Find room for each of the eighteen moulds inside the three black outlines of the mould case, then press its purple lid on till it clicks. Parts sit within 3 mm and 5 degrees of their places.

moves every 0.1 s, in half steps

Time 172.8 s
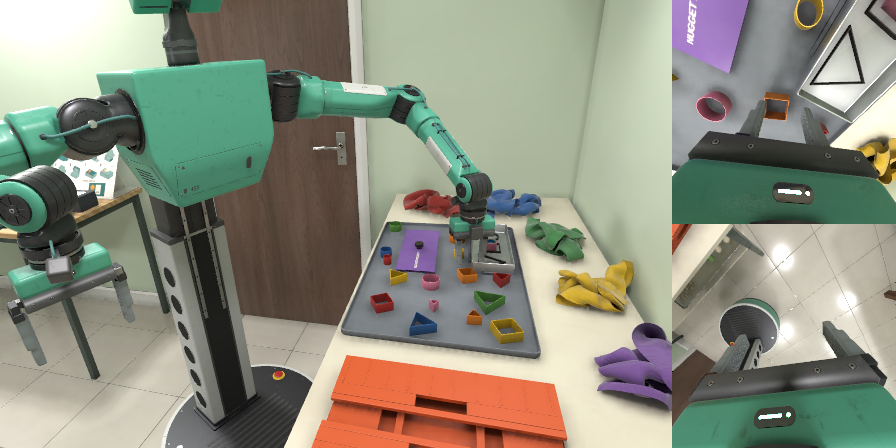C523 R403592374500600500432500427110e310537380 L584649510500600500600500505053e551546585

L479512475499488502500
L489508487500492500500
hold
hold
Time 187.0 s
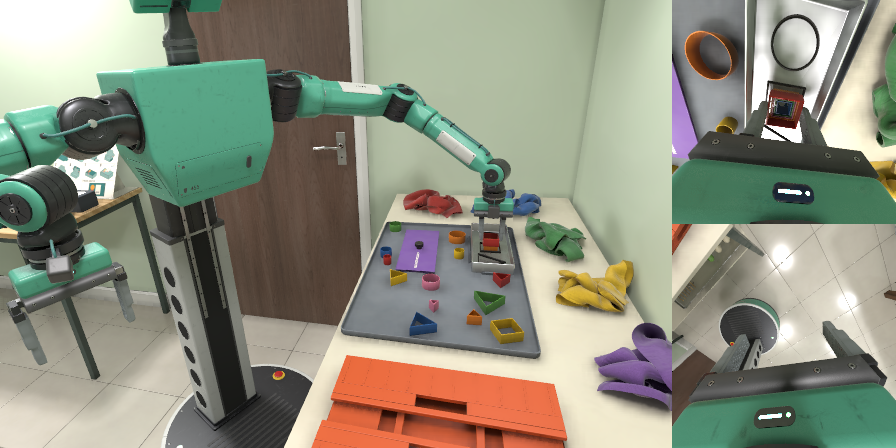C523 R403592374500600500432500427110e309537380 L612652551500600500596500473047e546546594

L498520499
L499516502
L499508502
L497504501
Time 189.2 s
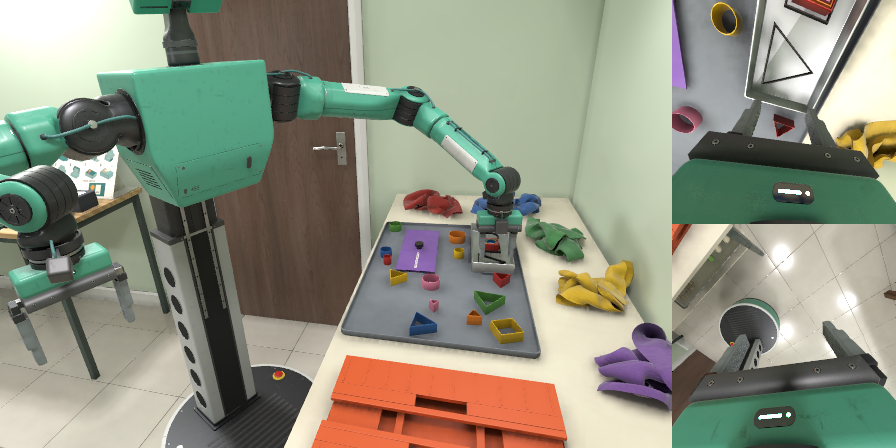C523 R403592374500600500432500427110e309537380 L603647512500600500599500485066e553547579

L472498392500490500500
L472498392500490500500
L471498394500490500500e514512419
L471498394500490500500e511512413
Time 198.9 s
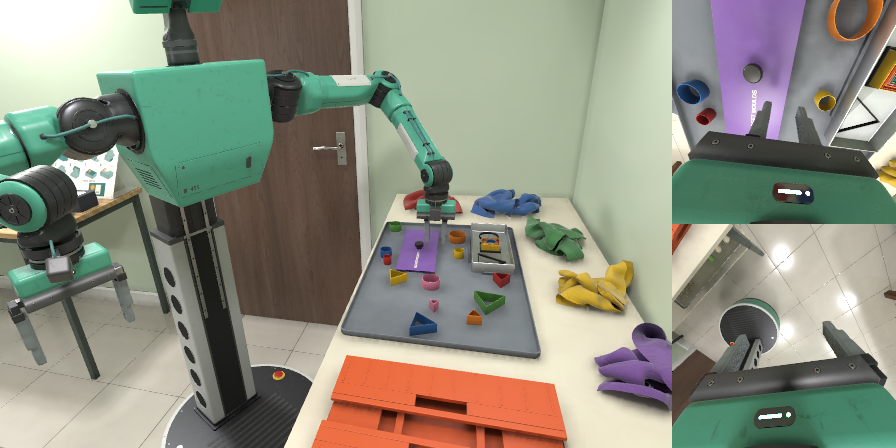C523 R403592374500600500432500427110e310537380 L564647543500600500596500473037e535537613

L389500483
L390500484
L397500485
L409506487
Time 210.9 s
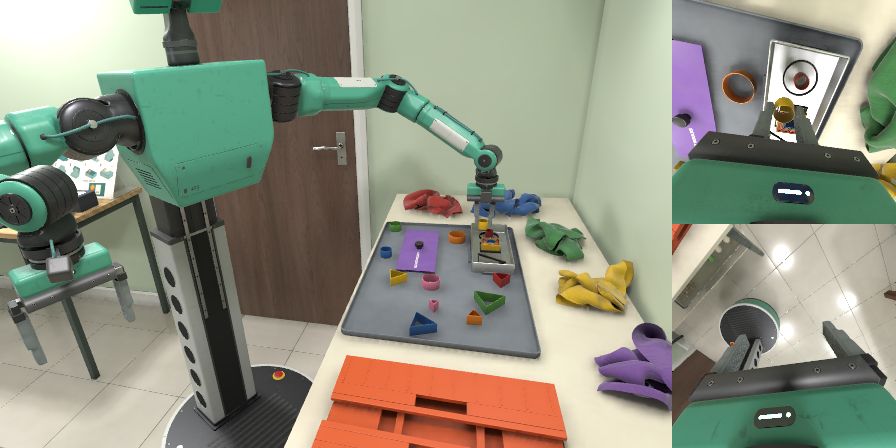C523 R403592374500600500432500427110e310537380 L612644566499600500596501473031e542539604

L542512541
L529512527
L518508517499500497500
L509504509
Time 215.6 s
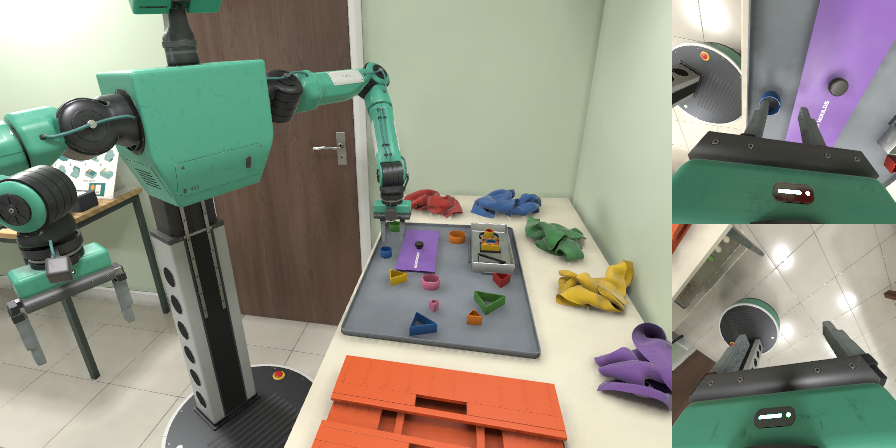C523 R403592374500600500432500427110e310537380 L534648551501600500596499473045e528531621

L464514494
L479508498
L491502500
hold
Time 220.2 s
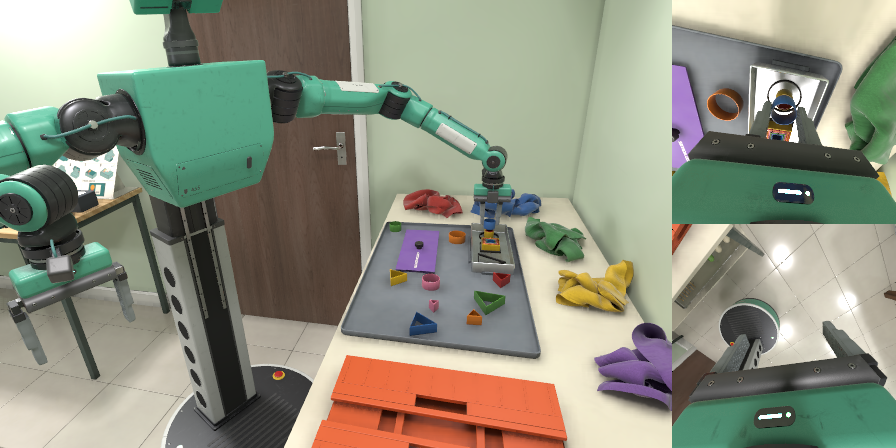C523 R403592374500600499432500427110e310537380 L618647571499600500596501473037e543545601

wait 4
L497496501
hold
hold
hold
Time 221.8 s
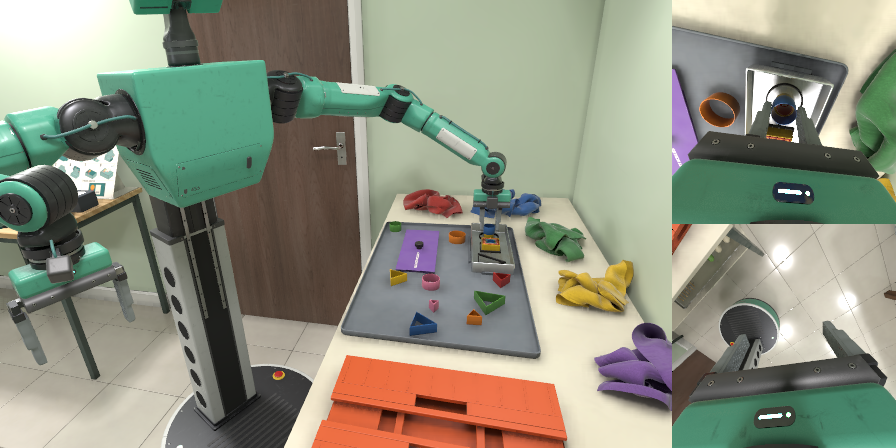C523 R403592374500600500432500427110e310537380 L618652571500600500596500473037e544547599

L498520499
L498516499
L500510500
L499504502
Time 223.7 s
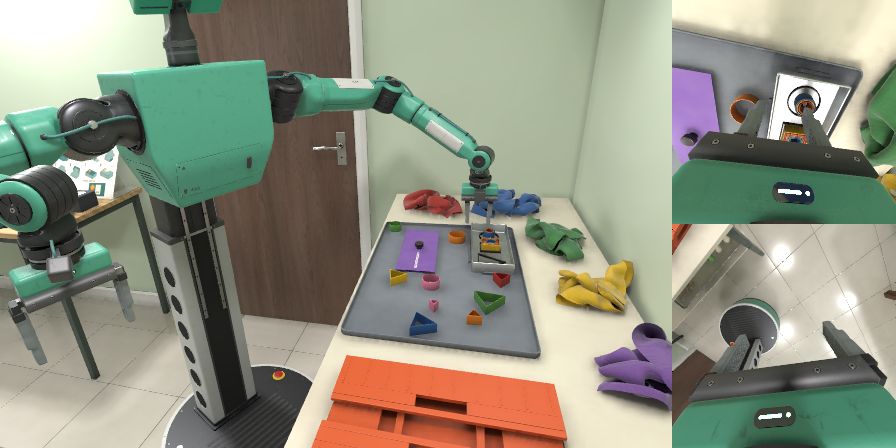C523 R403592374500600500432500427110e310537380 L606646575500600500596500473056e538541609

L399498539
L398498538
L398498538
L397500540
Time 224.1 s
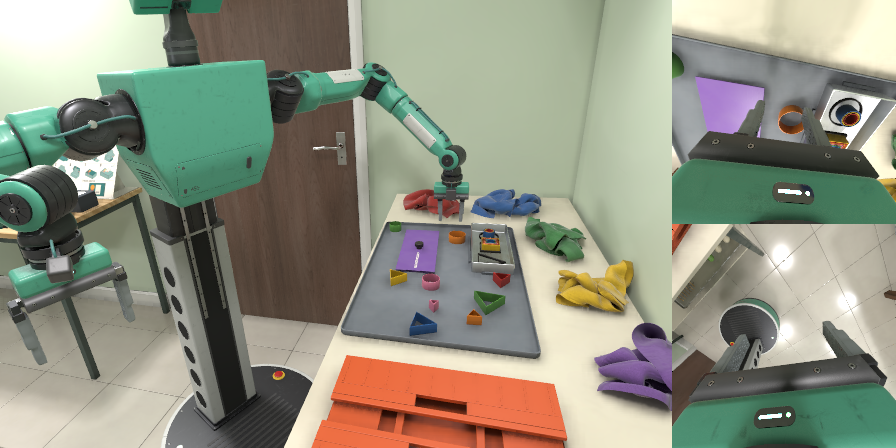C523 R403592374500600500432500427110e310537380 L586646584500600500596500473056e528531621

L399500541
L399498539e452460538
L399498539
L400500537
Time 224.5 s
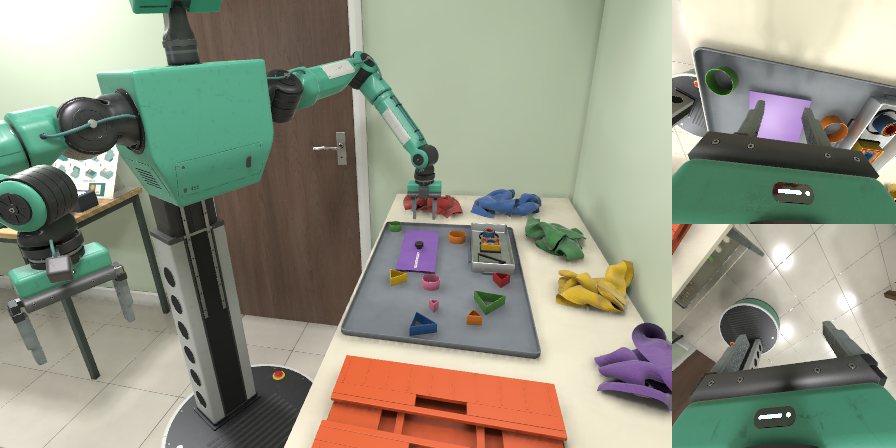C523 R403592374500600500432500427110e310537380 L565646592500600500596500473056e518522629

L405502537
L414504533
L426508528
L440512522
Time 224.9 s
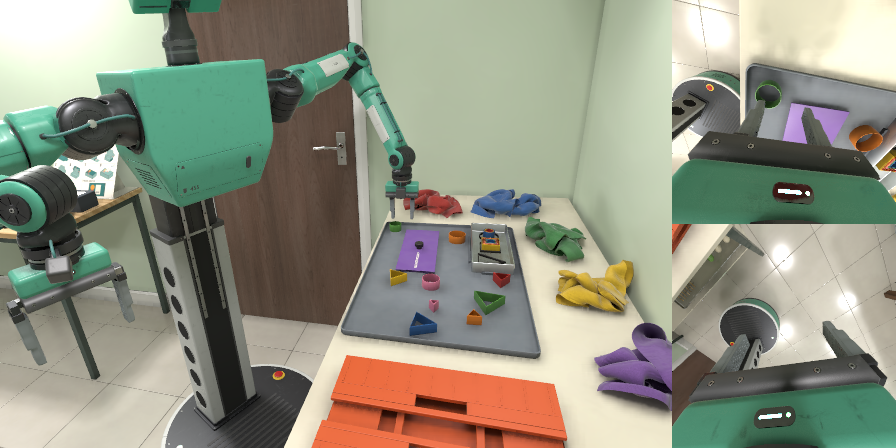C523 R403592374500600500432500427110e310537380 L548648598500600500596500473056e512514632

L460514515
L474512511
L486506504
hold
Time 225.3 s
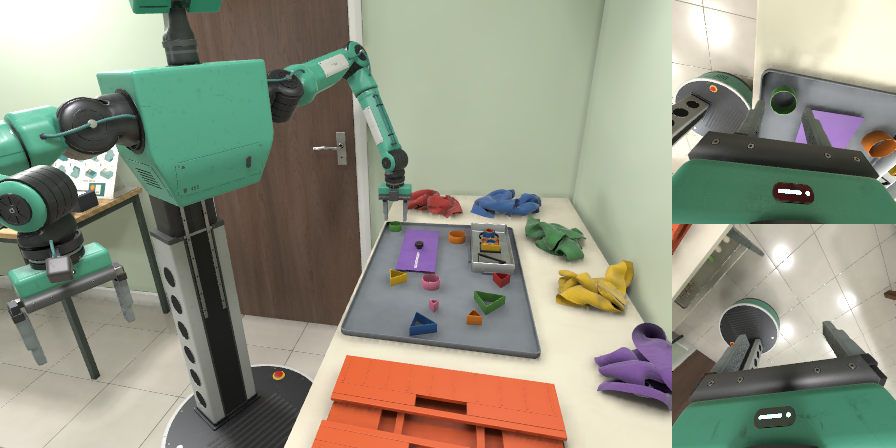C523 R403592374500600500432500427110e310538380 L544650600500600500596500473056e511514632

hold
L497500505
L498504508
L499510506
L499514502
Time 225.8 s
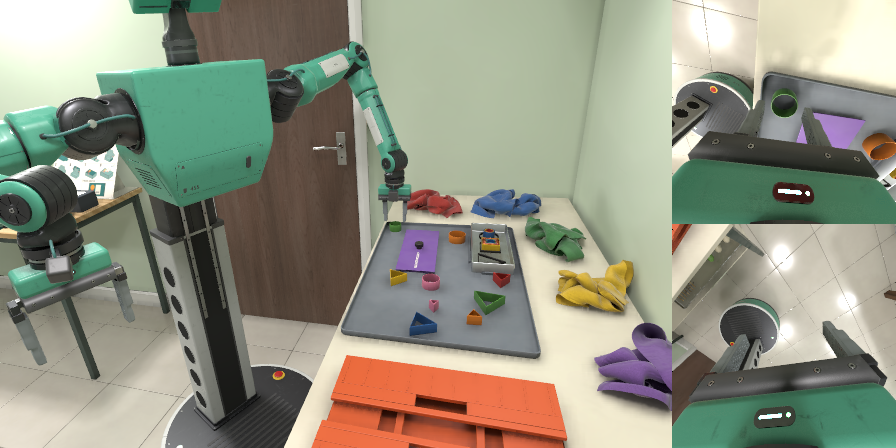C523 R403592374501600500432500427110e310537380 L543651601500600500596500473056e512514632

L497518501
L497518501
L500514500
L500510500
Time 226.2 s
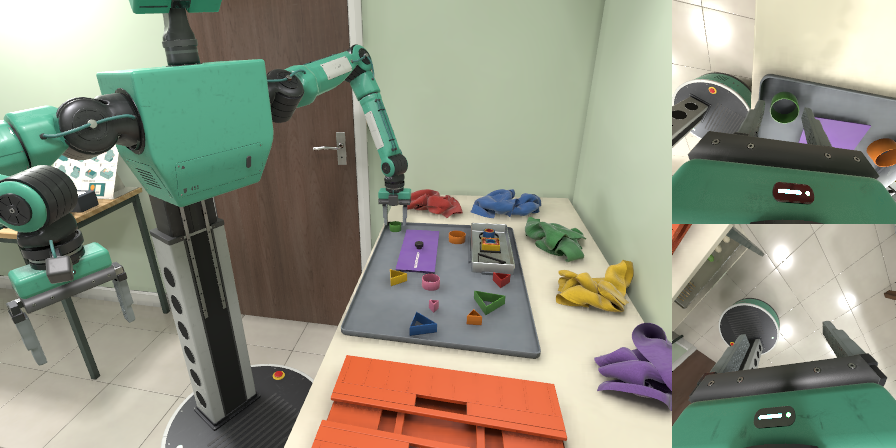C523 R403592374500600500432500427110e310537380 L544655601500600500596500473056e514516630

hold
hold
hold
L497498501500498500485
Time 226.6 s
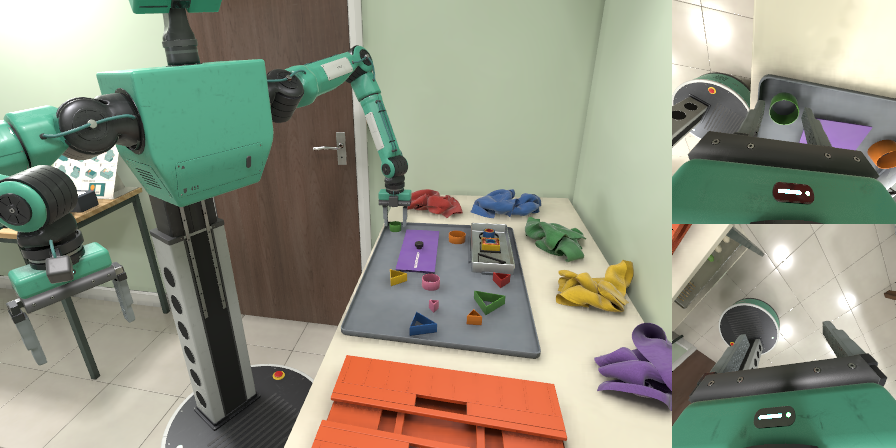C523 R403592374500600500432500427110e310537380 L544656601500600500596500473056e515517630

hold
hold
hold
L499482502e484492509
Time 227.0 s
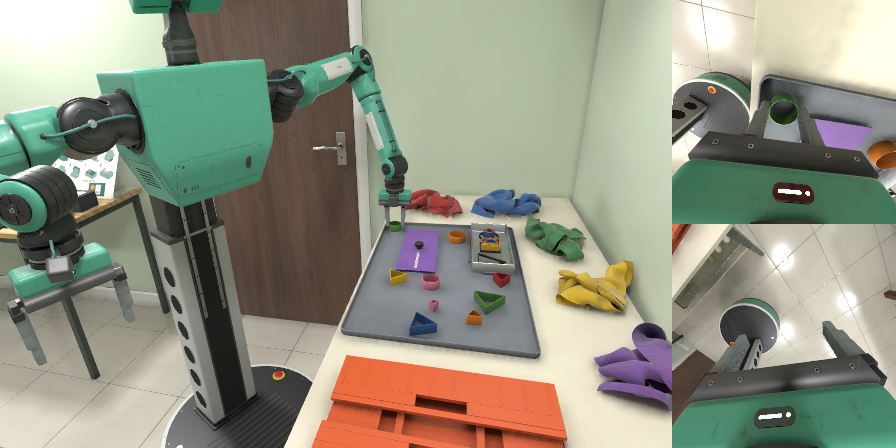C523 R403592374500600500432500427110e310537380 L543655601499600500596501473042e515517630

L497454501e465474518
L509436496e460466519
L528438490
L555458478
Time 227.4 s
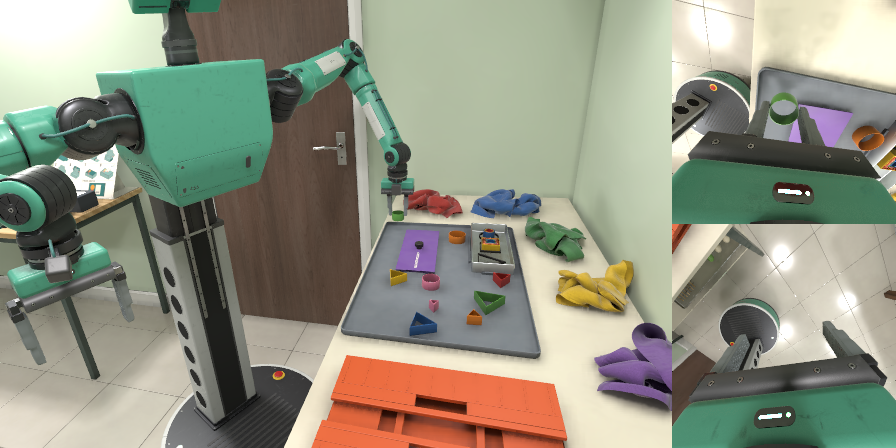C523 R402592374501600500432500427110e310537380 L547644599500600500596500474042e508512633

L581480468
L596496461
L601500461
L599498460
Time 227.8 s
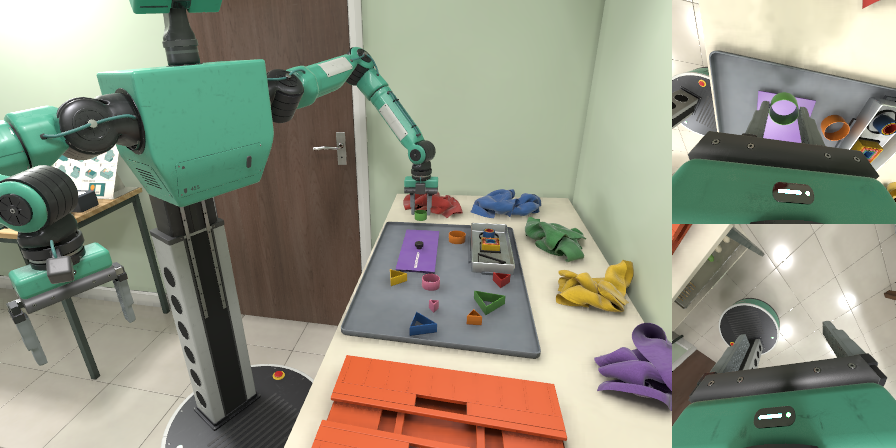C523 R403592374500600500432500427110e310538380 L568643591499600500596501474042e515518630

L596496461499502497500
L596498461
L598498462
L601498461
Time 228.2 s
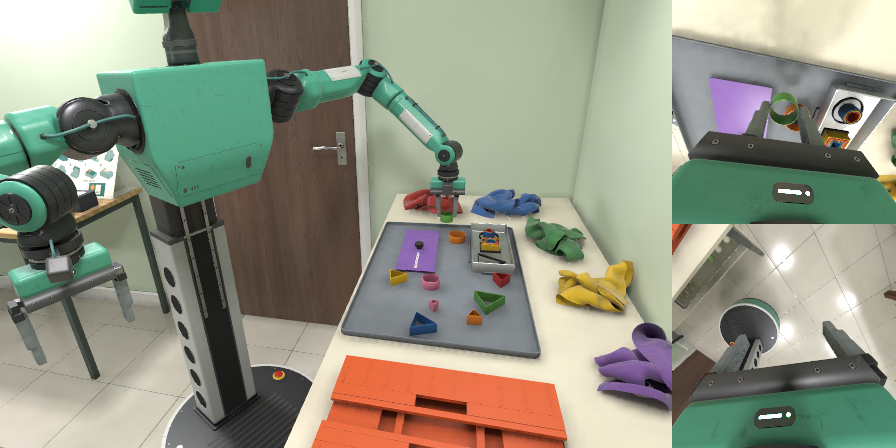C523 R403592374500600500432500427110e310537380 L588643583500600499596500473042e525528623

L601498461
L595498463
L590498464
L579502467
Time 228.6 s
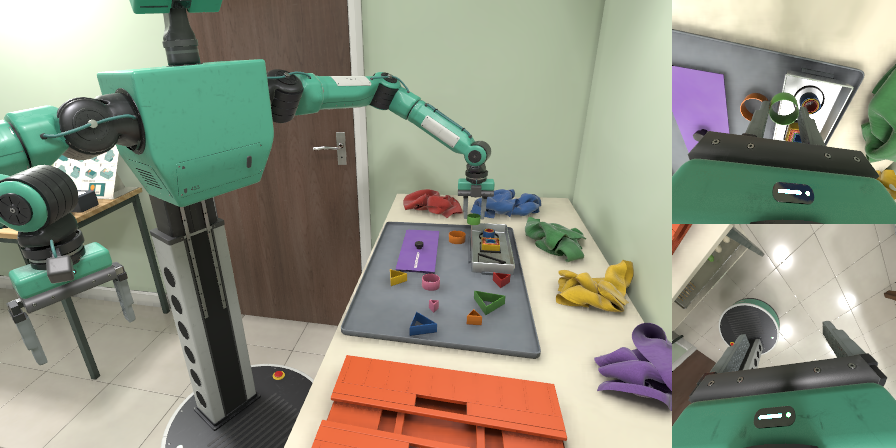C523 R403592374500600499432500427110e310537380 L608643575499600499596501473042e536538612

L562510474
L546512482e530522453
L531510489e521516466
L517506493e511510479
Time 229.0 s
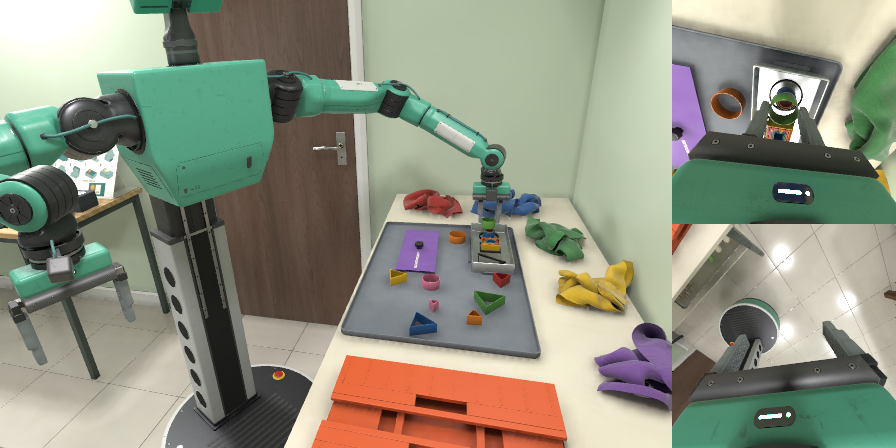C523 R403592374500600500432500427110e310537380 L617646571500600499596500473042e542544603

hold
L500498500
hold
hold
L498502499
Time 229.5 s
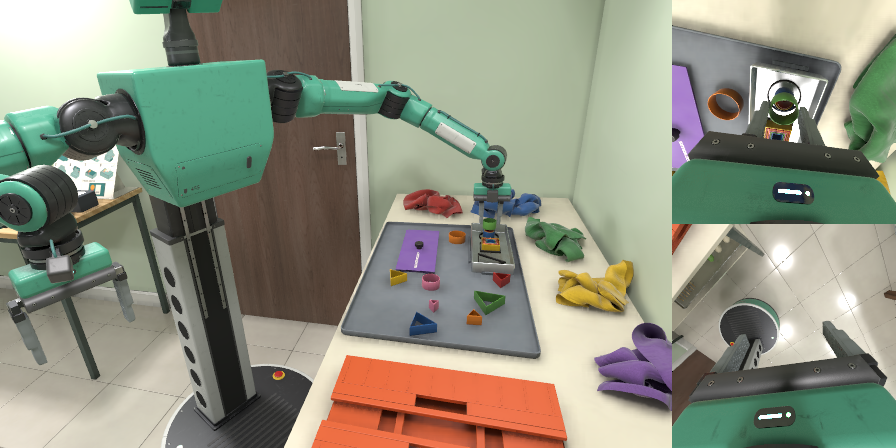C523 R403592374500600500432500427110e309537380 L618646571500600500596500473042e542544602

L498506499
L498506499
L498506499
L497510501
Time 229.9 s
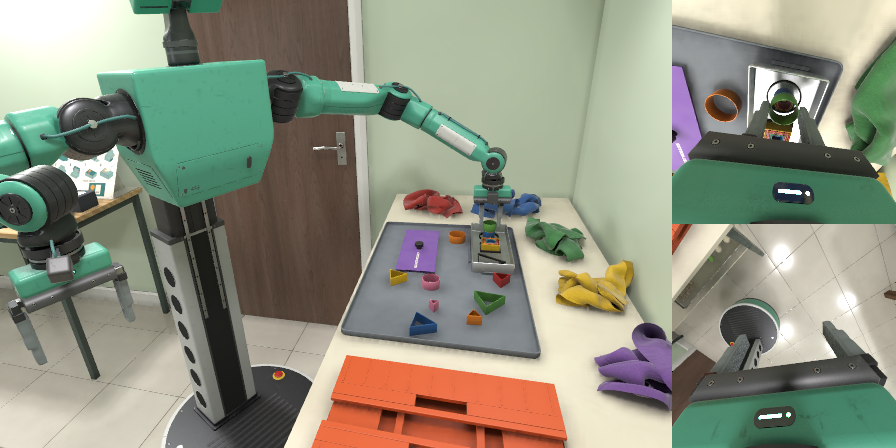C523 R403592374500600500432500427110e310537380 L618648571500600500596500473042e543545601

L497516501
L497520501
L498522499
L500518500
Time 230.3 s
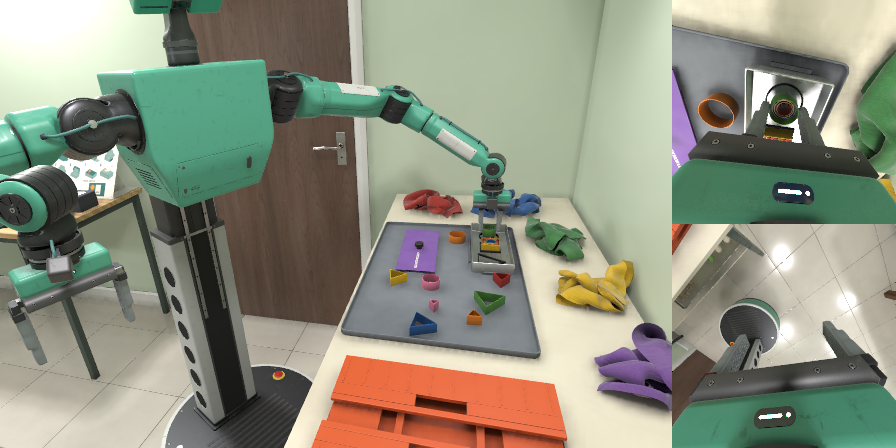C523 R403592374500600500432500427110e310537380 L618653571500600500596500473042e543548599

L498514499
L497510501
hold
L499500502
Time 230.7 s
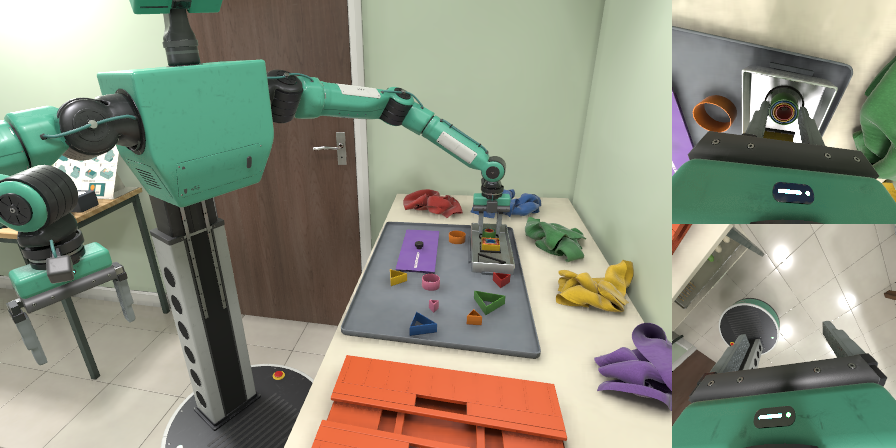C523 R403592374500600500432500427110e310537380 L618655571500600500596500473042e544549598

hold
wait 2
L497498501500500500510
hold
hold
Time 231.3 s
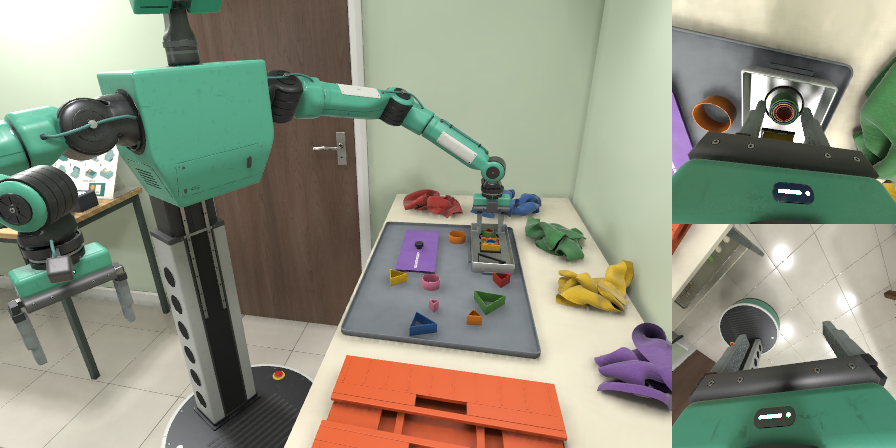C523 R403592374500600500432500427110e310537380 L618655571500600500596500473052e544549598

hold
L498486499
L497466501
L487454491
L469458470
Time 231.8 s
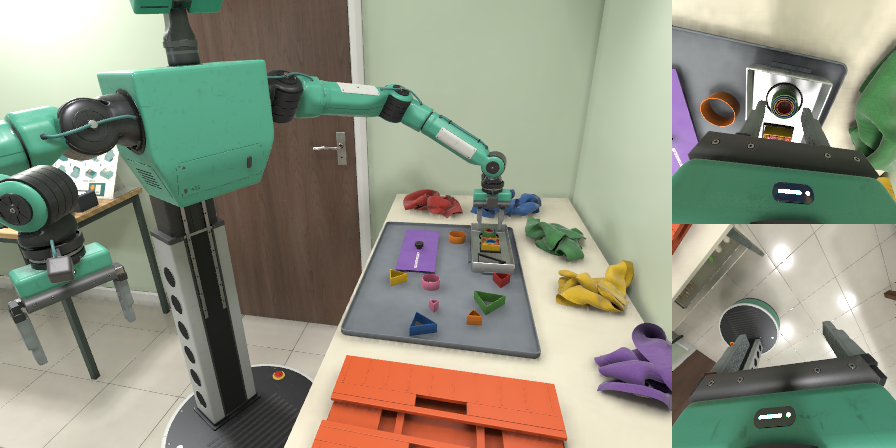C523 R403592374500600500432500427110e310537380 L617650570500600500596500473052e543546600

L451472448500500500509
L435486431
L426496422
L425498421
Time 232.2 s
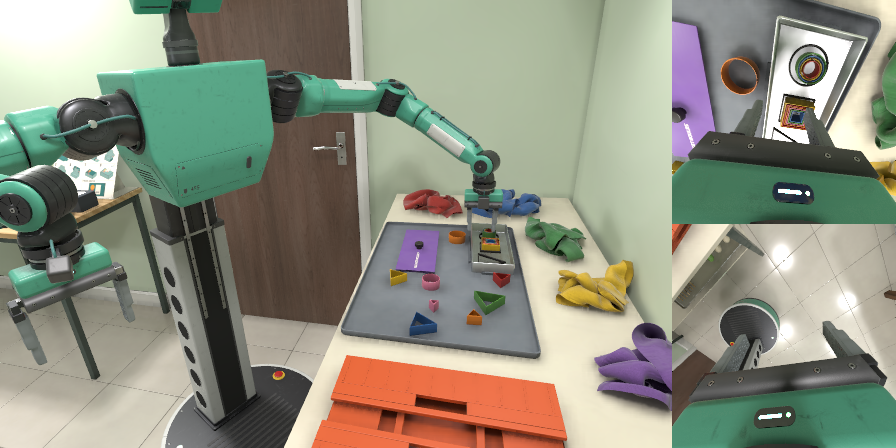C523 R403592374500600500432500427110e310537380 L605647557500600500596500473061e541543605

L425500421
L425500421e508498489
L425500421
L425498421
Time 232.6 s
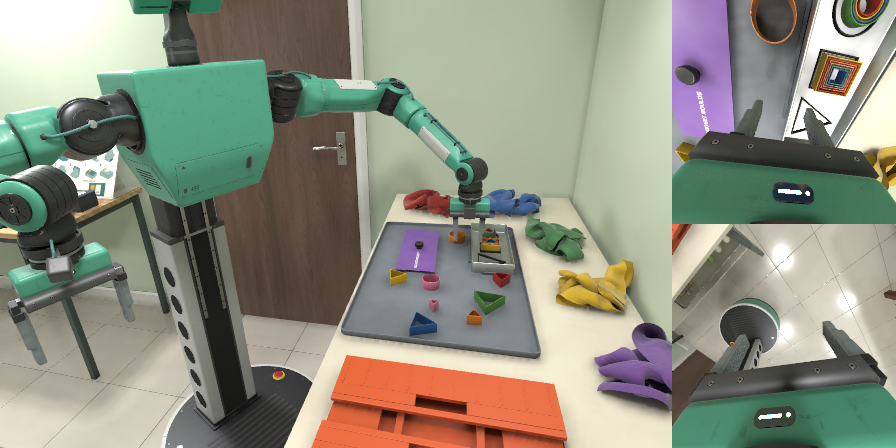C523 R403592374500600500432500427110e310537380 L590647540500600500596500473061e542542603

L424498423
L426498422
L427498420
L426500422
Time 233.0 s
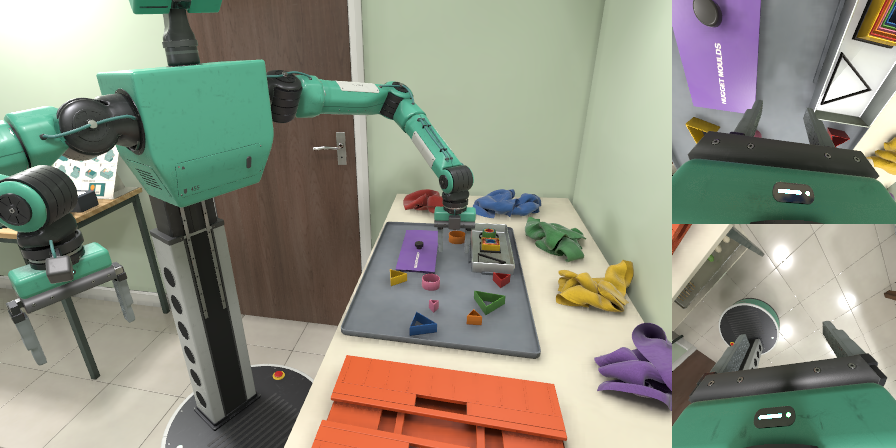C523 R403592374500600500432500427110e310537380 L575647523500600500596500473061e544545599

L427500424
L431502429
L440506438e518520453
L451510448
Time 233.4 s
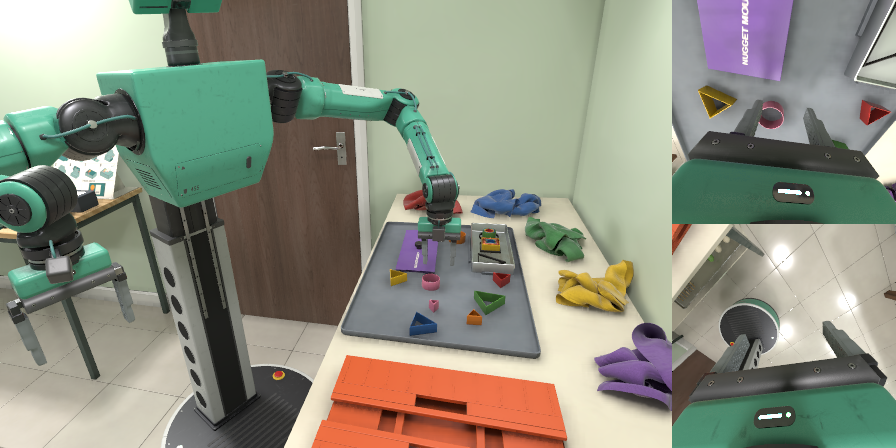C523 R403592374500600500432500427110e310537380 L561648508500600500596500473061e547550591

L464512462
L477512476
L486508488
L493504496
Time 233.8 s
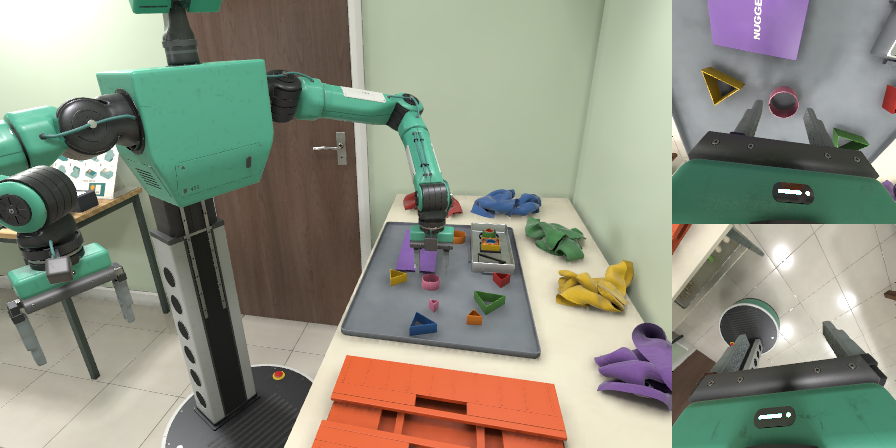C523 R403592374500600500432500427110e309537380 L555650502500600500596500473061e549553586

hold
hold
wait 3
L501498503
hold
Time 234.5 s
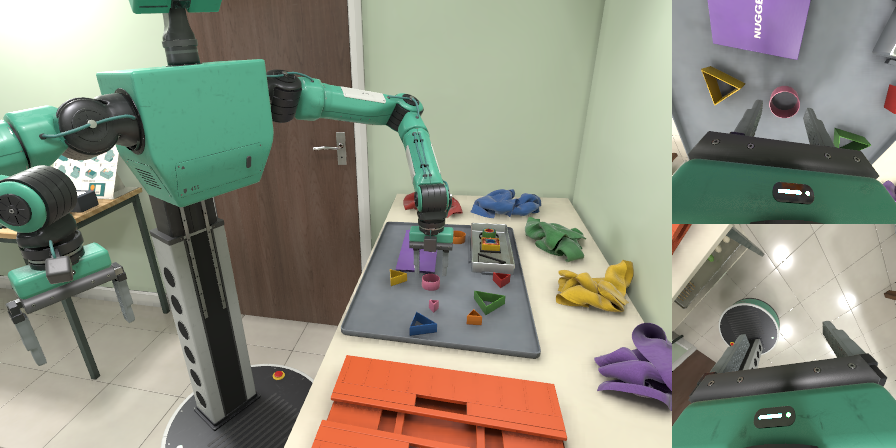C523 R403592374500600500432500427110e309537380 L555650502500600500596500473061e549553585

hold
hold
L500518500
L500534500
L499534502
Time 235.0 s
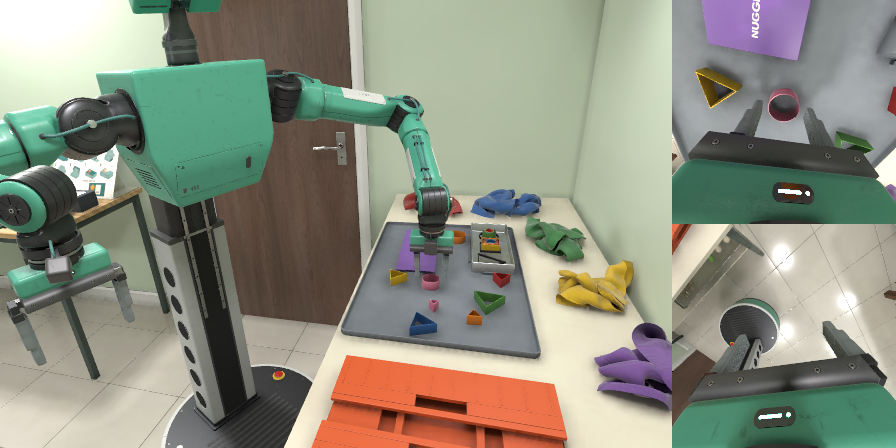C523 R403592374501600500432500427110e309537380 L555654502500600500596500473061e549555584

L499520502500500500500
hold
hold
L499498502500500500485
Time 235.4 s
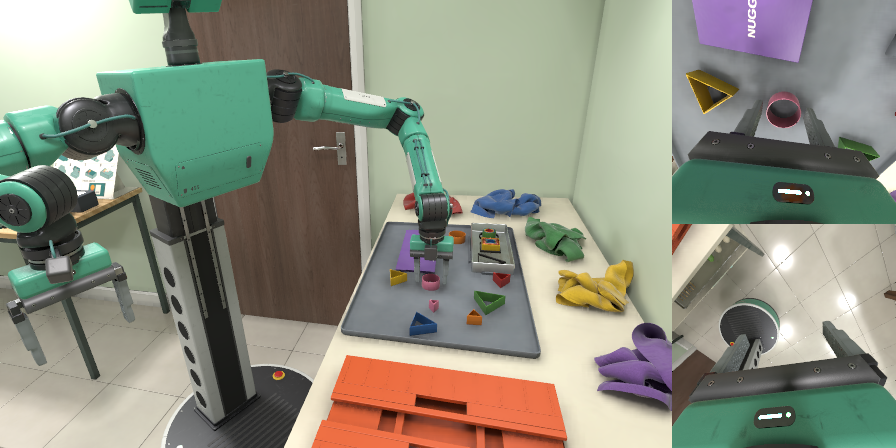C523 R403592374501600500432500427110e309537380 L555657502500600500596500473061e549556583

hold
hold
hold
L497494501
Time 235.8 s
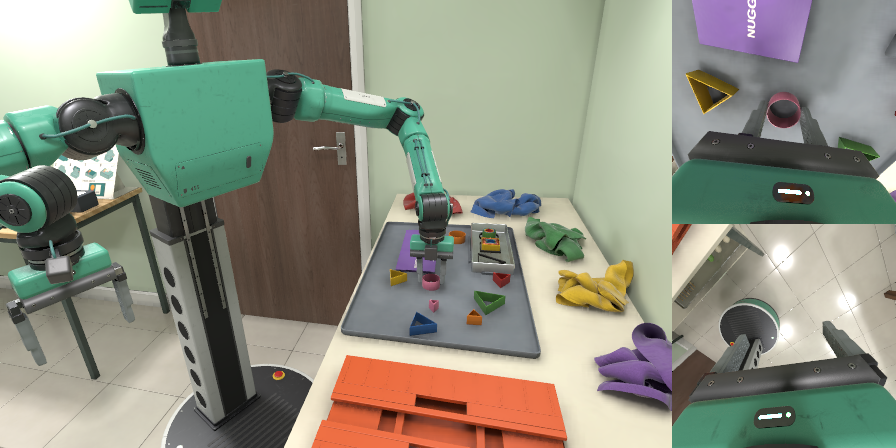C523 R403592374500600500432500427110e309537380 L555657502500600500596500473048e549556583

L497468501
L501440503
L514434517
L529444534
